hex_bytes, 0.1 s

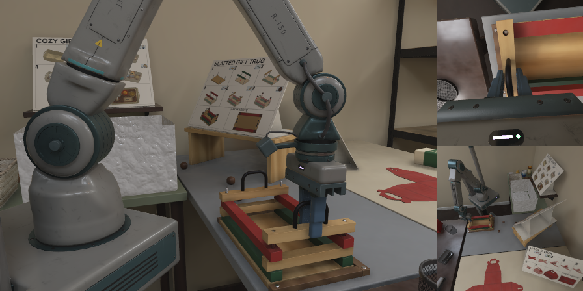R 154 257 549, -3 100 -1, -30 1 95, 21. Base. Camera 350, 0 20 98, 100 2 0

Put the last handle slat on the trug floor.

80680281C7FF7D2800FF5800800800
